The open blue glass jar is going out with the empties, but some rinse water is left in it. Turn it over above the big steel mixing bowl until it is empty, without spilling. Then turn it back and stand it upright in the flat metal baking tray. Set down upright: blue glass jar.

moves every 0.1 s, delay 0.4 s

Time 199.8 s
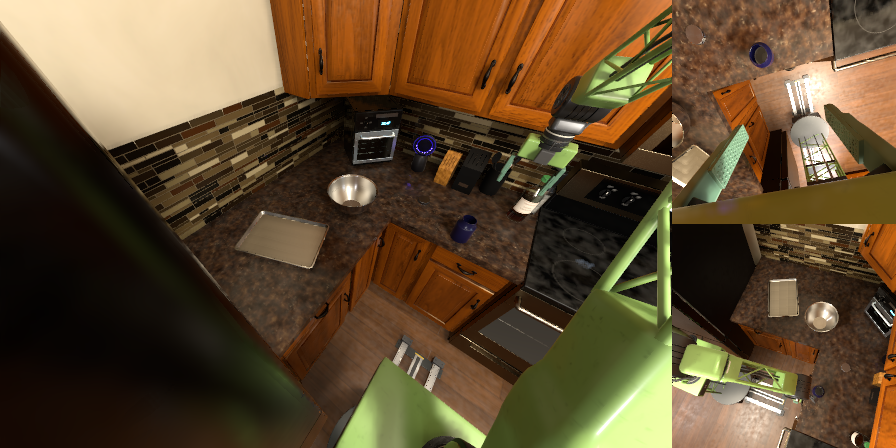C548 R644614389500600500579500438104e598489303

hold
R501504502501500500500
R502509504502500499500
R503520508504499498500
R503532513506498496500
R504543517509497495500
R503549520511496494500
R503553519512496493500
R501554519513495492500
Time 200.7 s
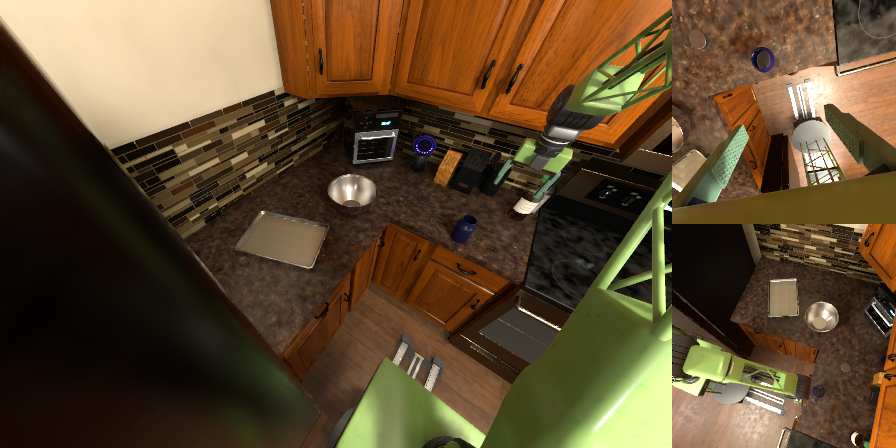C548 R646622392503600505580501439104e600491306

R499554517514495492500
R498553514515495491500
R496551511516495491500
R494547508516495490500
R493540504516495490500
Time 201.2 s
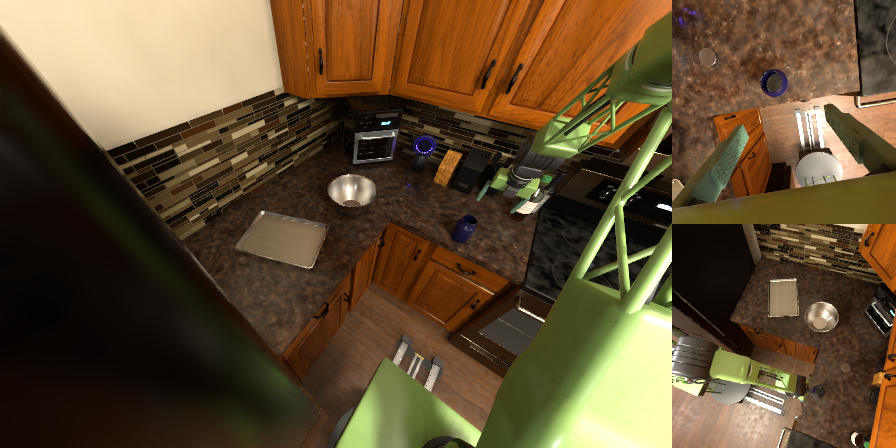C548 R647650402514595527584503446104e604501319

R492534500515495490500
R492525498512496492500
R493515498509498495500
R496507498505499497500
R499503499
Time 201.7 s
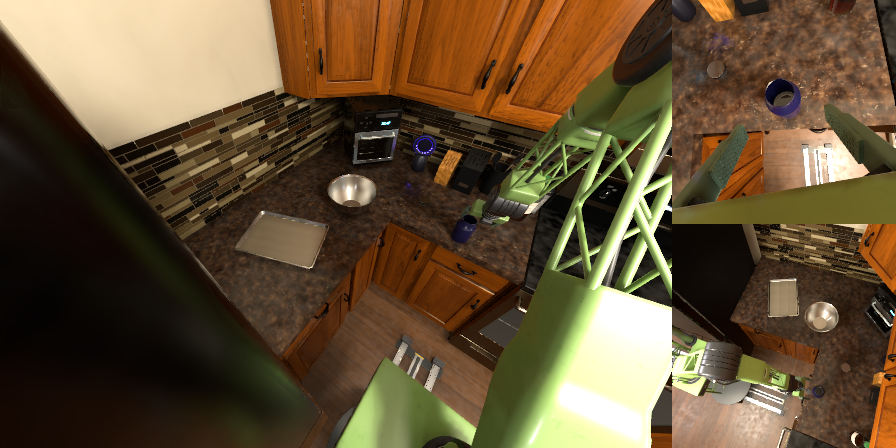C548 R644673406526581553589501455104e609514334

hold
hold
R501503502502500499500
R503508505504500498500
R505516509506501497500
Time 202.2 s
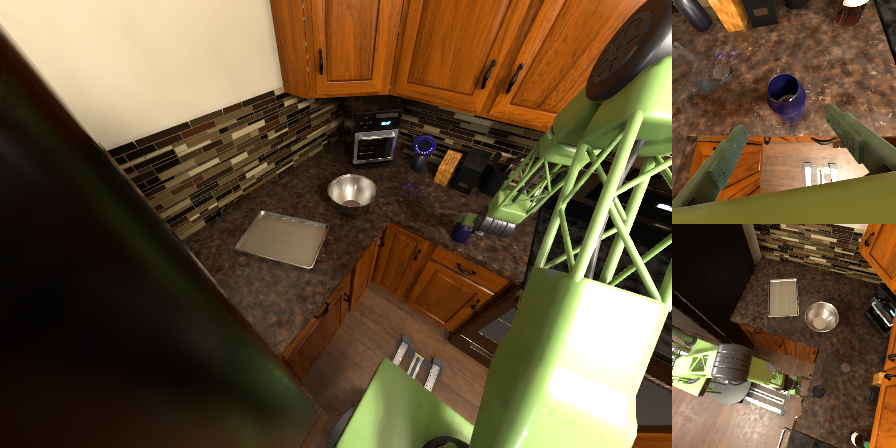C548 R642677405529574560590500457104e610519338

R508522512509501496500
R510529516512501494500
R512533518513502494500
R512532520513502494500
R512527520512501494500
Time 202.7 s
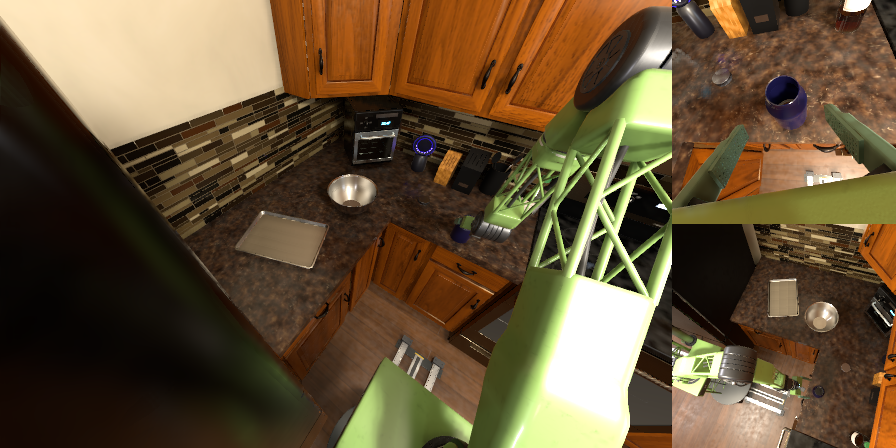C548 R644683408532568566590500456104e613527345

R512523519510501495500
R512519519508501496500
R511514520506501497500
R510510520503500498500
R508507517502500499500
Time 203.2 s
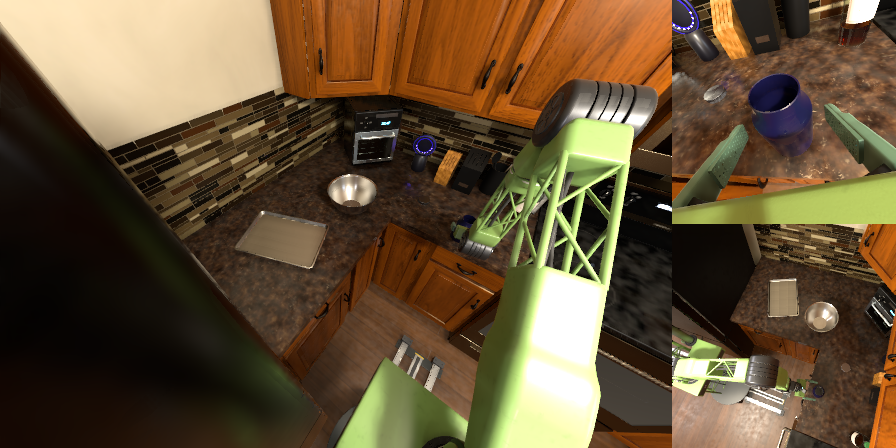C548 R651699418540549578589500454104e621552360

R506505511502500499500
R503504505
hold
hold
R500499500500500500460
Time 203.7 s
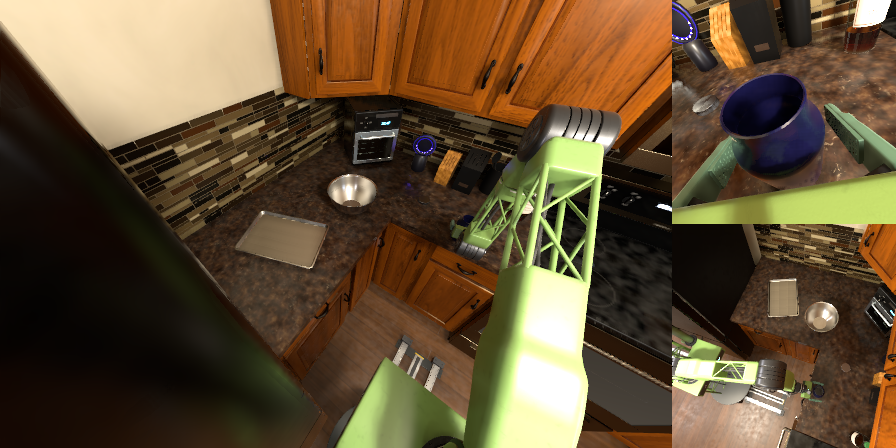C548 R656704428542542580588500453104e623562365

R500500501500500500460
R500500500500500500460
R500500500500500500460
R500500500500500500490
R500500500500500500490
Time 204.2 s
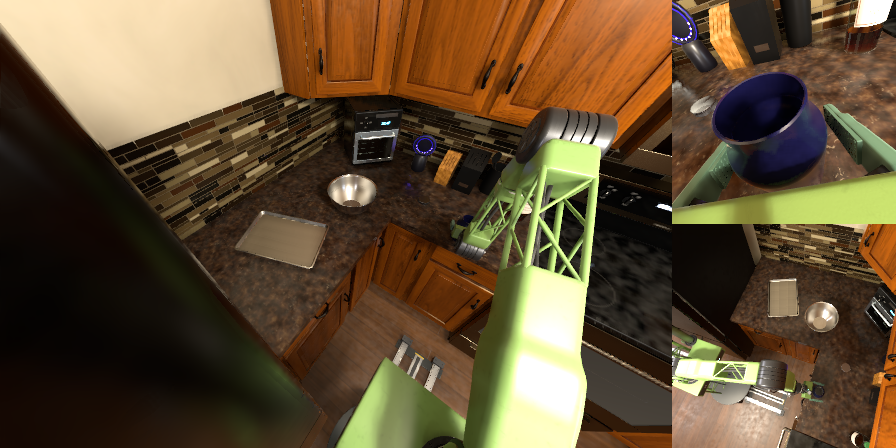C548 R656704428542542580588500453091e623563365

R500499500500500500490
hold
hold
hold
hold
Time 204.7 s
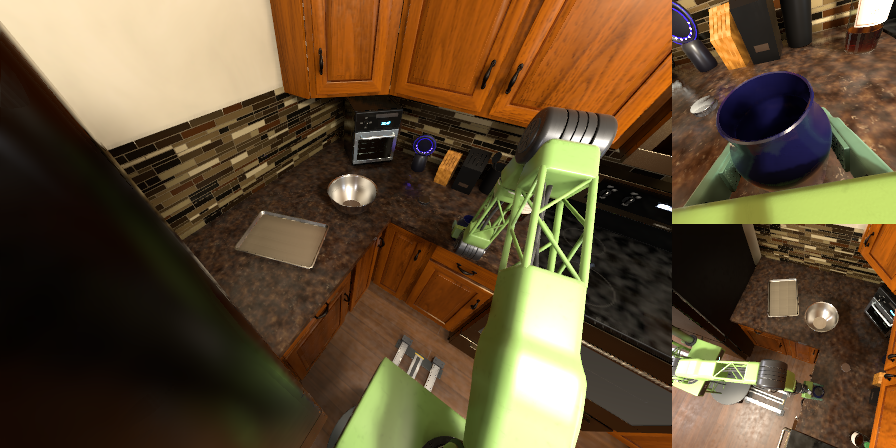C548 R656704428542542580588500453081e623563365

hold
hold
hold
hold
R500493499
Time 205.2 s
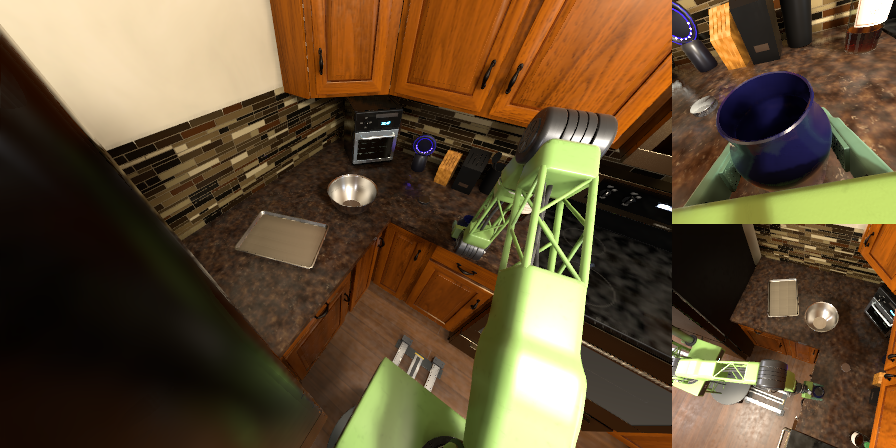C548 R656704428542542580588500453081e623563365

R500486499
R500474500
R500465500
R500455500
R500450499
R500449499
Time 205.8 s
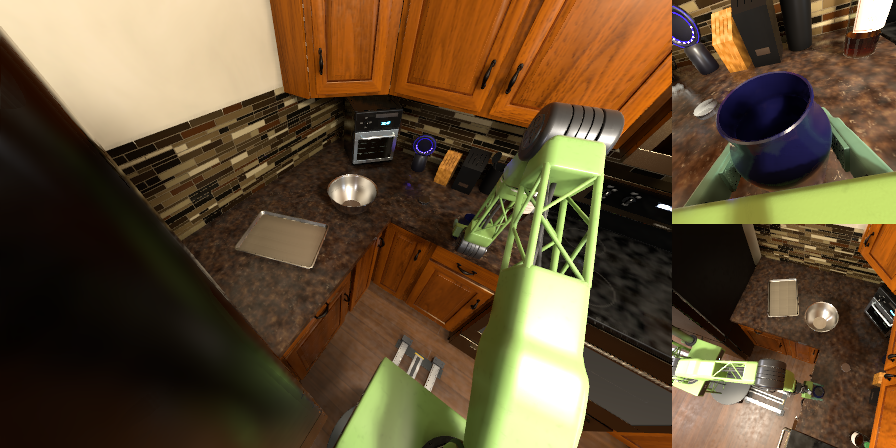C548 R656699428542542580588500453081e622558362

R500450500
R500454500
R500459500
R500470500
R500482500
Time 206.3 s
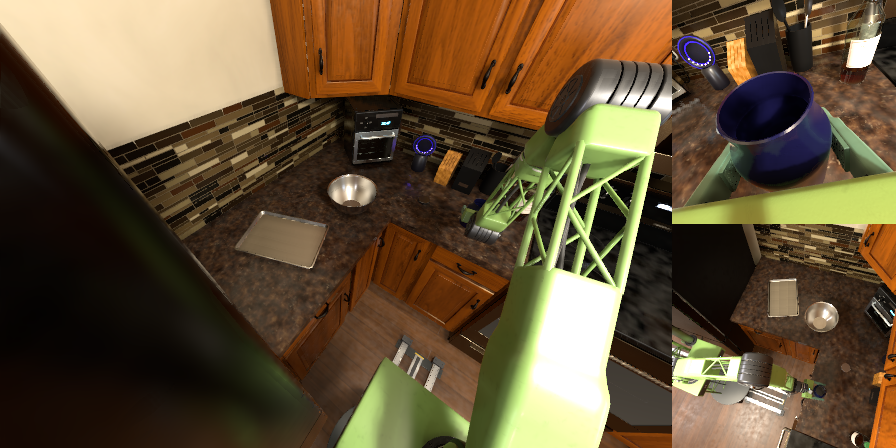C548 R656673428542542580588500453081e616535350

R500492500
hold
hold
hold
hold
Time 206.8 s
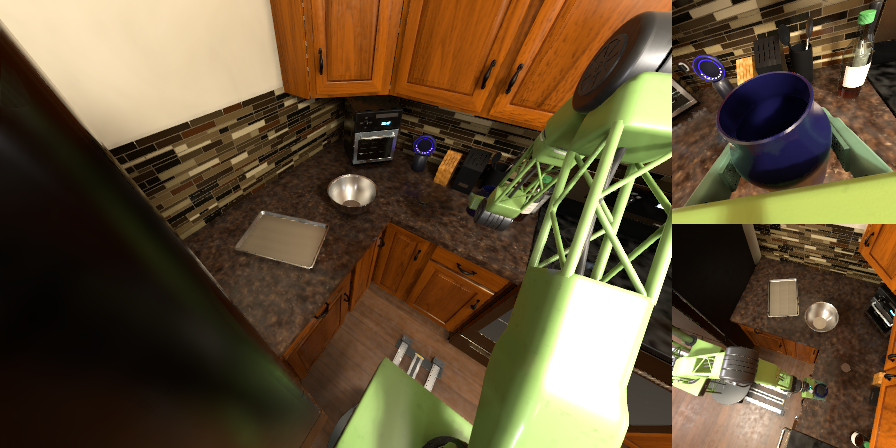C548 R656660428542542580588500453081e613524342

hold
R500500500
hold
hold
hold
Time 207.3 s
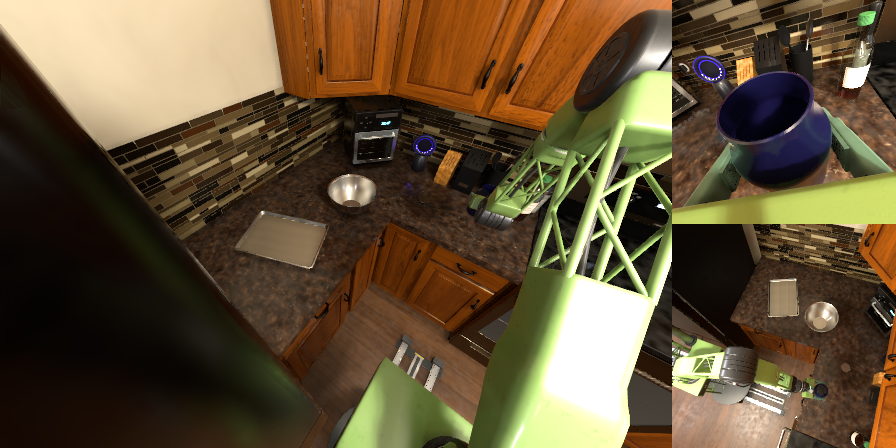C548 R656660428542542580588500453081e613524342

B501500503
B506500512
B513500524
B520500537
B526499549
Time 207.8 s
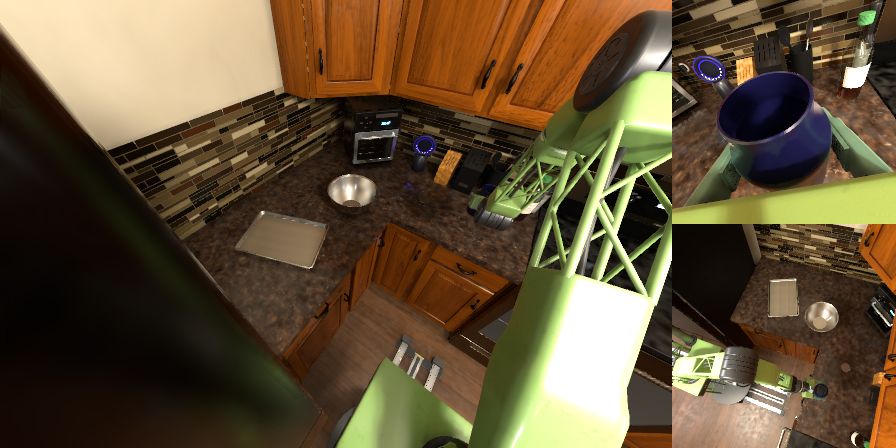C548 R656660428542542580588500453081e613525343

B531498559
B536497567
B539495573
B541492577
B541489578
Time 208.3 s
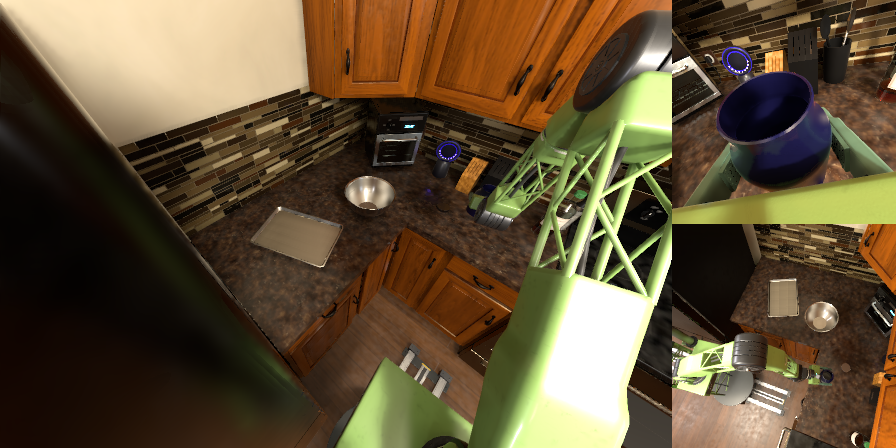C548 R656660428542542580588500453081e612525343

B539487577
B537486573
B533486567
B528486560
B523487551
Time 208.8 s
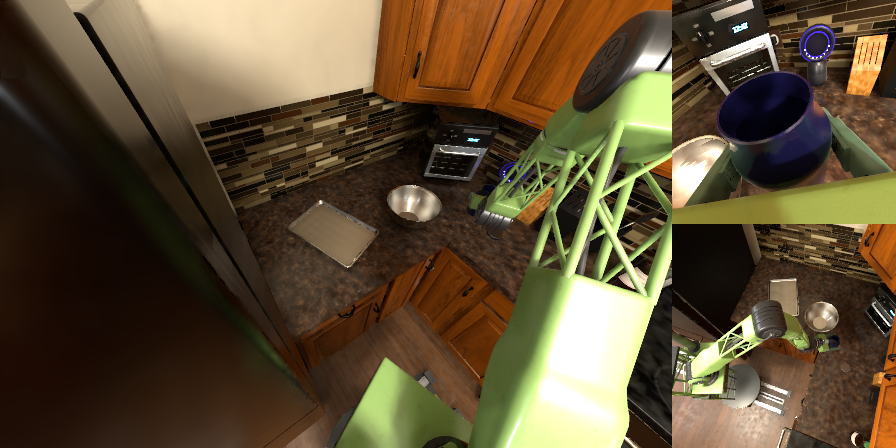C548 R656660428543542580588500453081e612525342

B517489539
B511492527
B506496514
hold
hold
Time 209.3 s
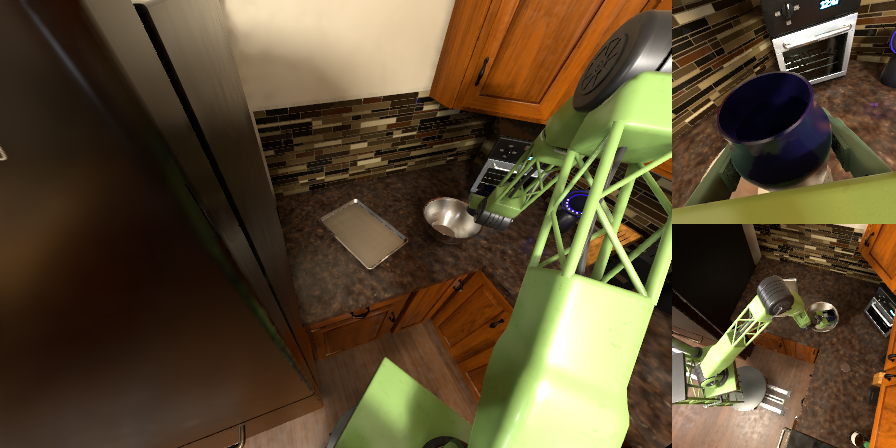C548 R656660428543542580588500453081e612525342

hold
hold
hold
R500499500499498498500
R499499500498497494500
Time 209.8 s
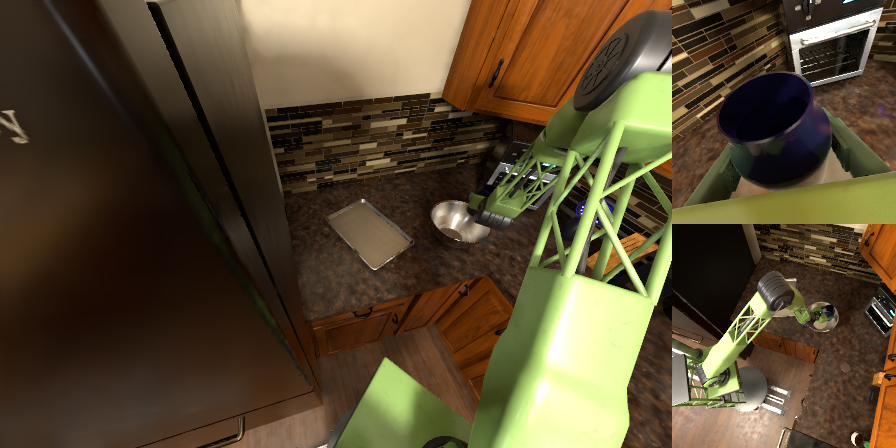C548 R656660428542542580588500453081e613525342

R498500501496494489500
R497501502493491485500
R497501503491488481500
R497501503491486478500
R497501503491486477500
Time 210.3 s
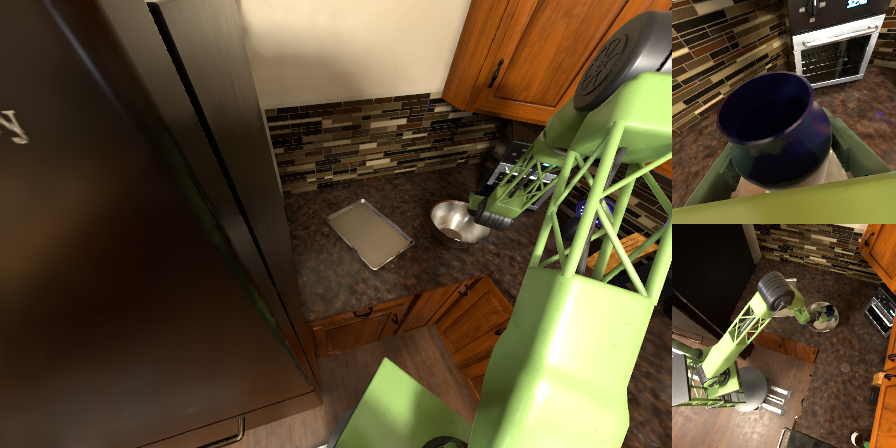C548 R656660428542541581590490458081e613525343

R499502503491487477500
R500502502491487476500
R502503502491488476500
R505504502491489476500
R506505502491489475500
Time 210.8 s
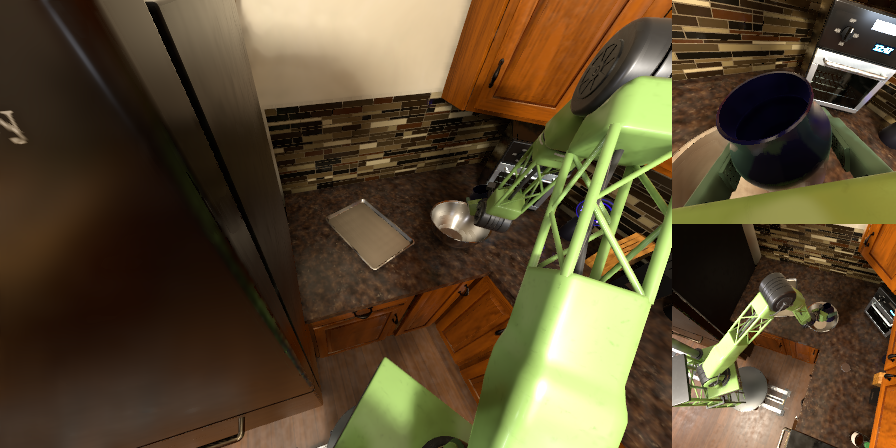C548 R654661430538539584585450485081e614527344

R506505502492490476500
R506504502494491477500
R505502501495493478500
R504502501496494480500
R502502502496494481500
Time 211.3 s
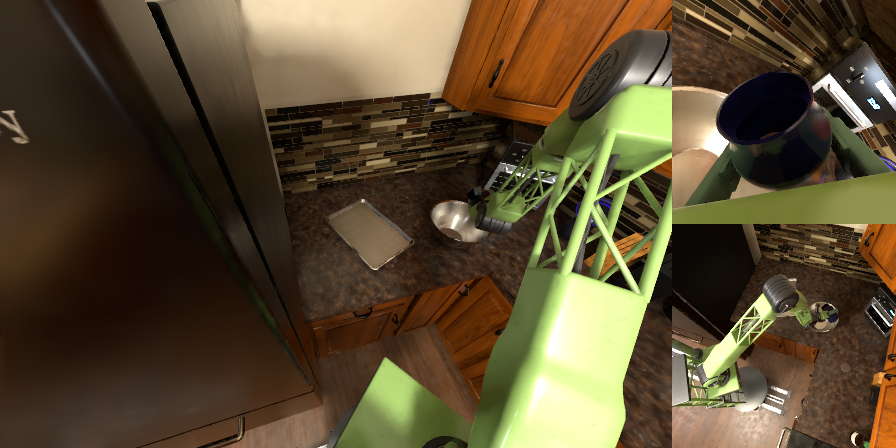C548 R657664431537537585555417512081e617531346

R502502502497495482500
R502500502498495484500
R501499502499496485500
R501499501499496485500
R500500502499497484500
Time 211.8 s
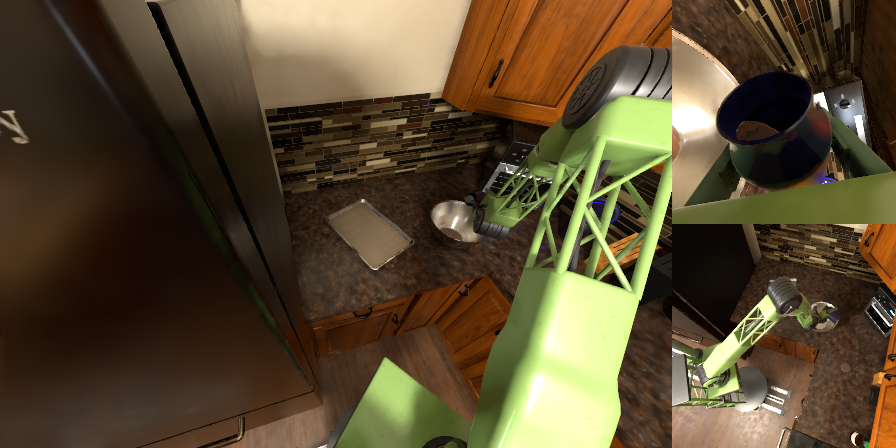C548 R659665432539529587519405524081e619536349

R500500502499497484500
R499499502499497484500
R498498501498497484500
R498498501498497484500
R498499501499498484500
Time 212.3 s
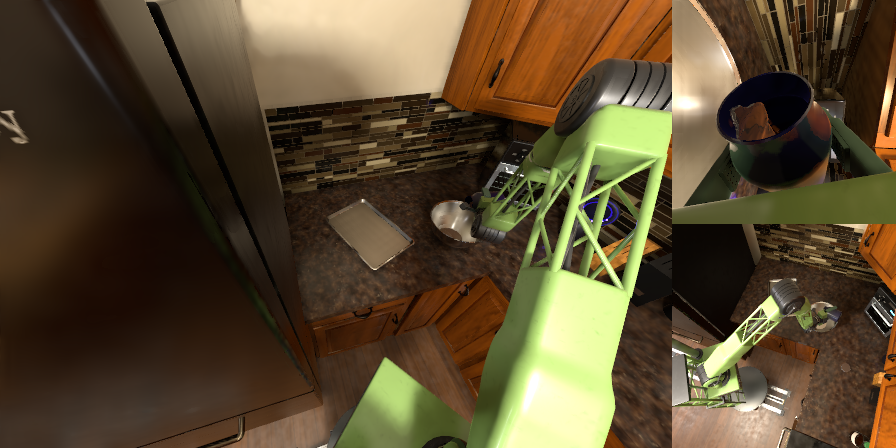C548 R659665433540520589490404527081e621540352

R498499501499498484500
R497498501499498483500
R496496501499499482500
R496498501498499482500
R495498501498499482500
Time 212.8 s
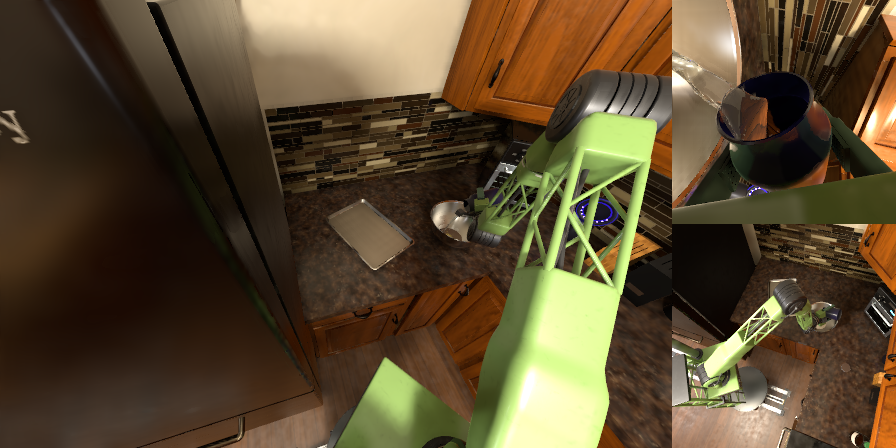C548 R658665434540511591461413529081e621545354

R495497501498500481500
R494497501498500480500
R493497501499500479500
R493498500499501479500
R492499501498501479500
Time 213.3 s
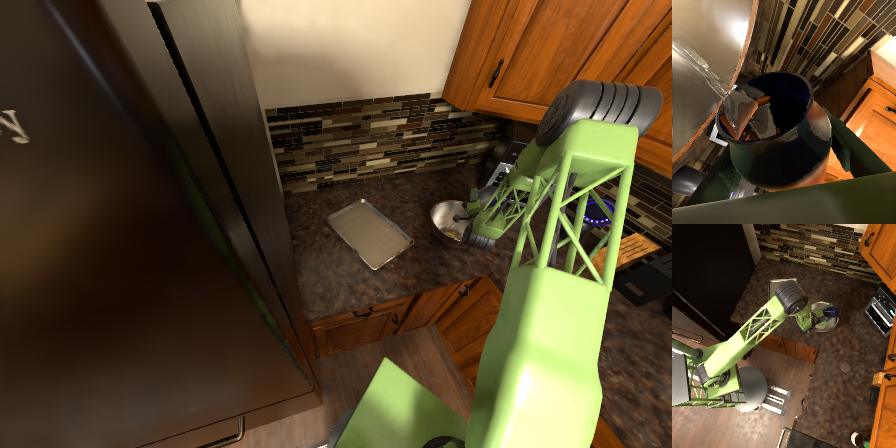C548 R656664435541501591433432531081e621549358

R492498501498501480500
R495497500499501485500
R497498500500501491500
R498499500500500496500
hold
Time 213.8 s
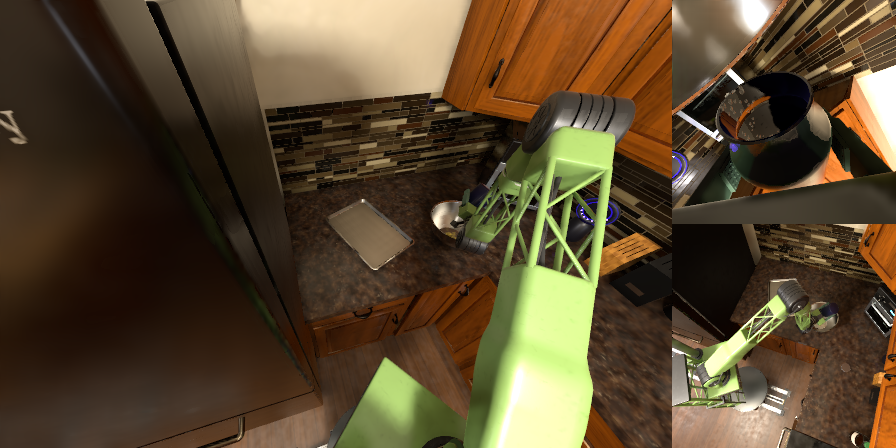C548 R652663435540489591413463534081e620555362

hold
hold
hold
hold
hold
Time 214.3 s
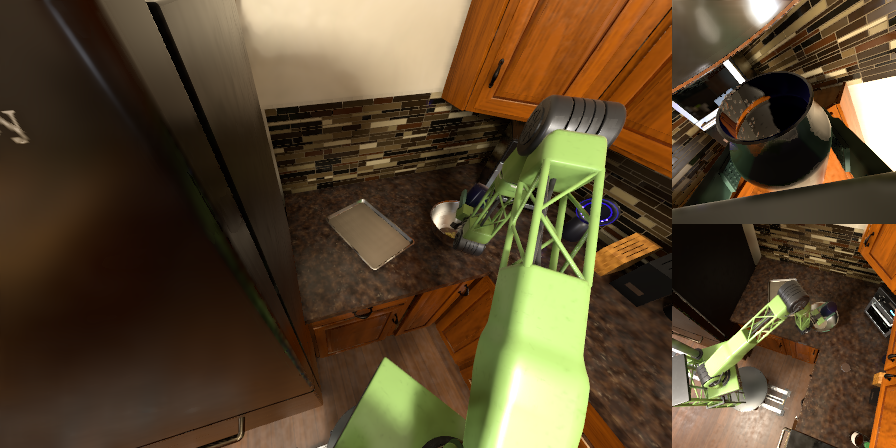C548 R651662435539486591411471534081e619557363

hold
hold
R500499499
hold
hold
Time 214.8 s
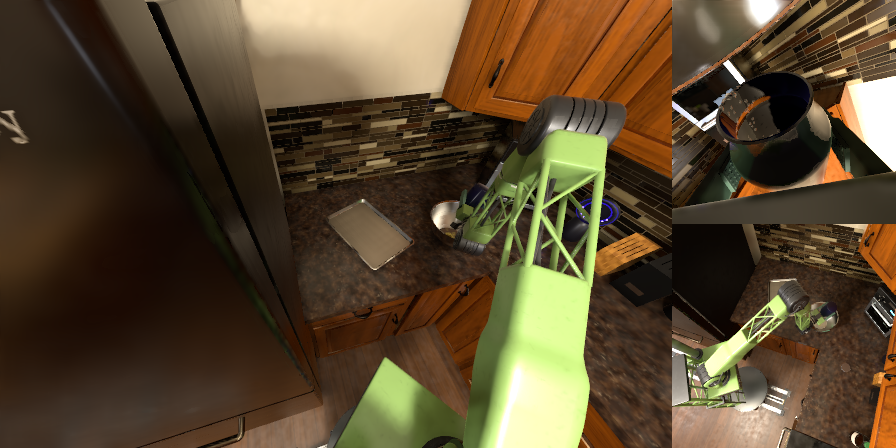C548 R651662435539486591411471534081e619557363

hold
hold
R502500499500500504500
R504501499501500510500
R507501499502500519500
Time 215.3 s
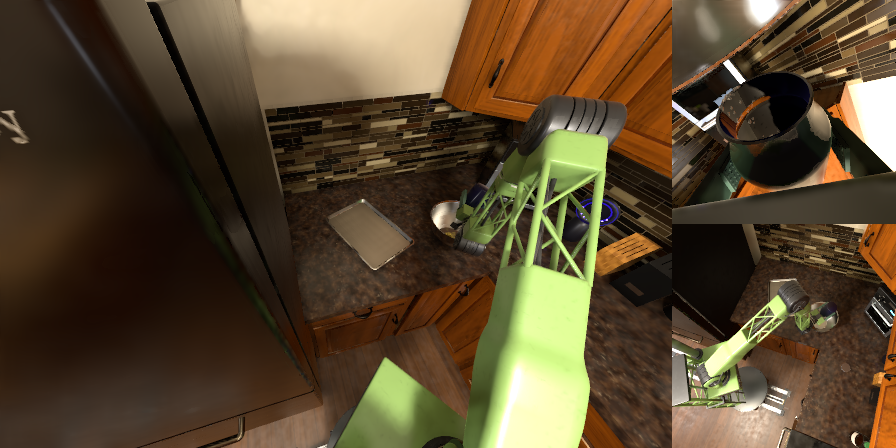C548 R651662435539486591411471534081e619556363

R509502499503500527500
R511502498504501535500
R512503498505501541500
R510502498505502542500
R507501497505503542500
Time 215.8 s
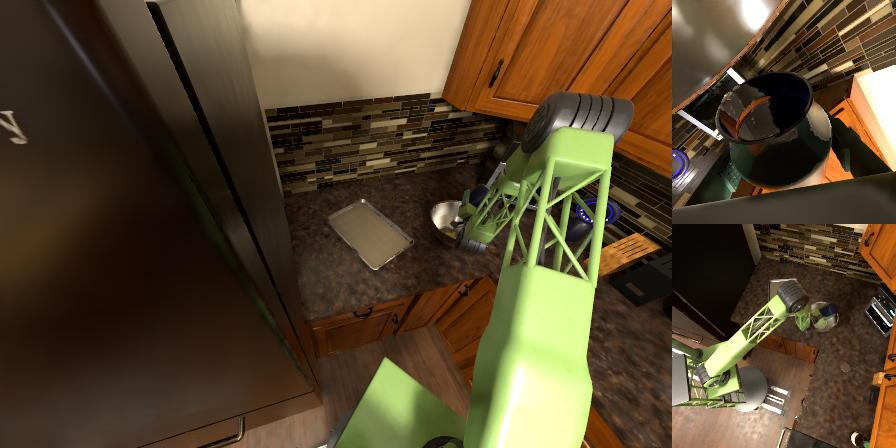C548 R654663434542494591422447533081e620553361

R503500496506505541500
R502498496507507541500
R499498495507509540500
R497496494507510540500
R493496494507511539500
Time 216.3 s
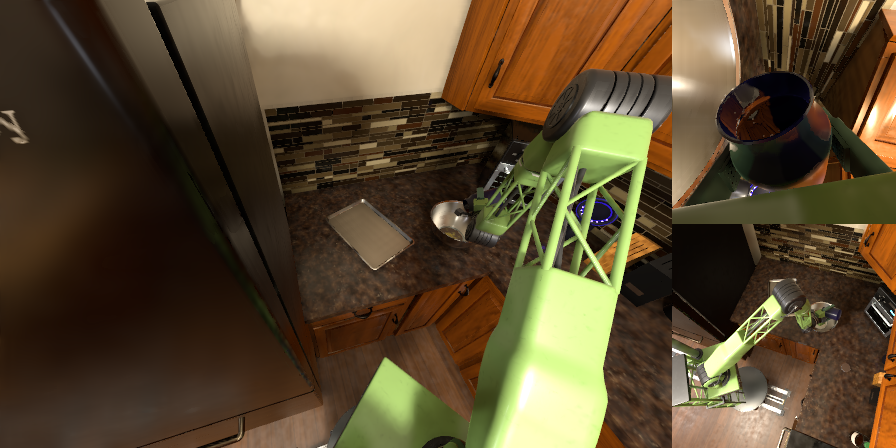C548 R658665433542517589483405526081e620541353

R491495493508511538500
R488496491509512537500
R486495489511513536500
R483495488512514535500
R480495487512515535500
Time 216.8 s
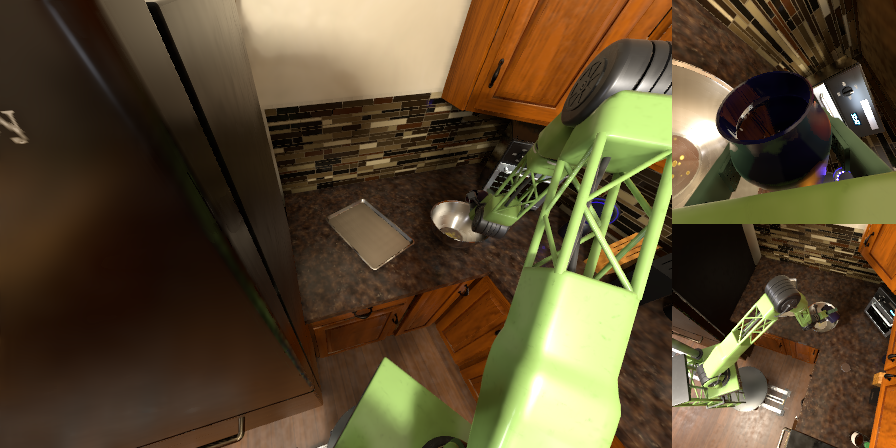C548 R656663430539535585555417508081e616531346

R479496487512515534500
R481496488511514531500
R485497490509512525500
R489497493506508517500
R493498496504505510500
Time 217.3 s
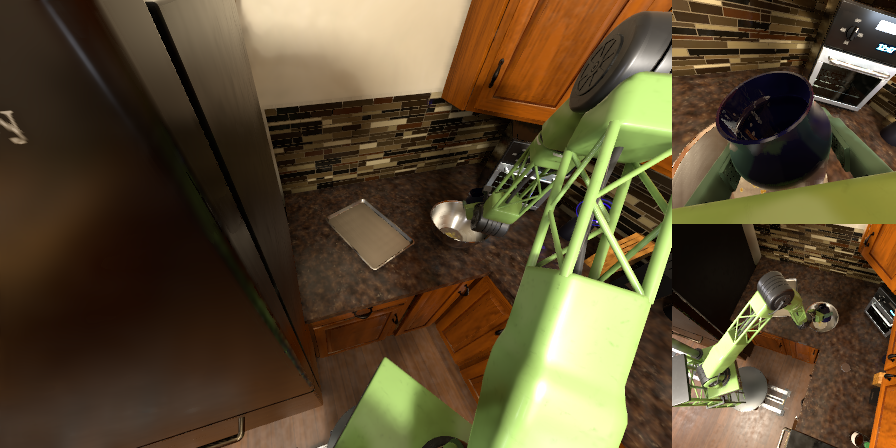C548 R646661424537541584592470475081e610524343

hold
R500500499
hold
hold
B499500501
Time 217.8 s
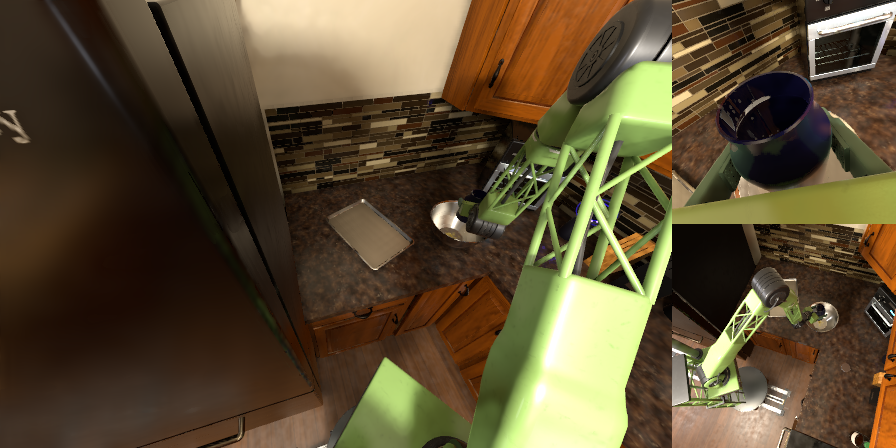C548 R641660420536542583592500460081e607521342

B499500510
B500500525
B500500541
B500500553
B499501563
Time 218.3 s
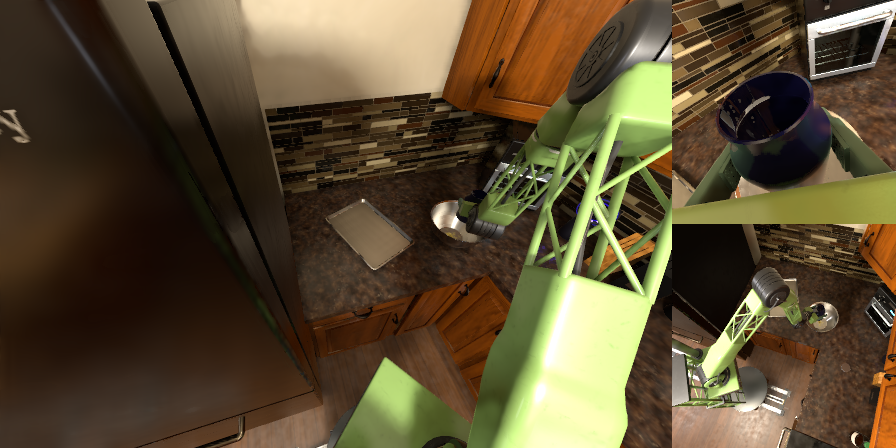C548 R641660420536542583592500460081e607521342

B499501570
B499501573
B500500572
B500500568
B500501560
